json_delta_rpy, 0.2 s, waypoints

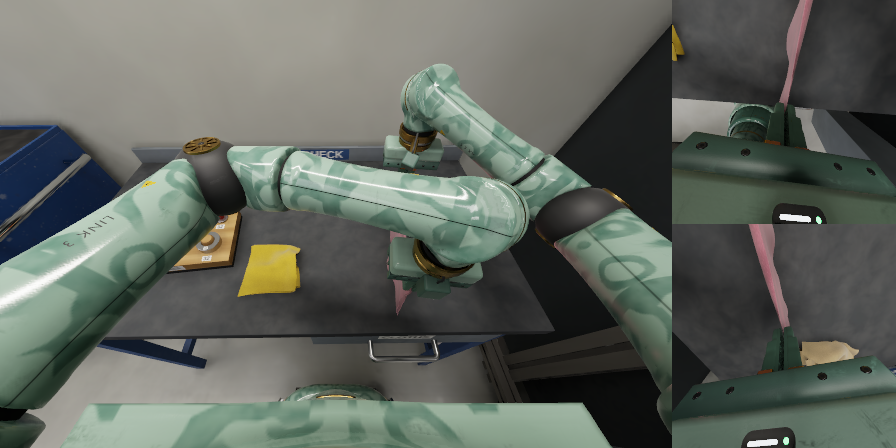R 555 -159 971, 0 0 -100, 12 99 0, 3. L 310 -132 970, 11 -1 -99, -13 -99 -1, 3. Base. Head 0 52. Camera 151 -1 1343, 62 0 -79, 0 -100 0

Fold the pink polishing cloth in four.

{"right": {"position": {"x": 1.1, "y": 21.0, "z": -2.2}, "rotation": {"roll": 0.0, "pitch": -0.5, "yaw": 5.6}, "grip": 0.05}, "left": {"position": {"x": -2.8, "y": -3.7, "z": -1.5}, "rotation": {"roll": 0.0, "pitch": 0.0, "yaw": 5.4}, "grip": 0.05}, "base": {"forward": -0.1, "left": -0.1, "turn_left": 0.0}}
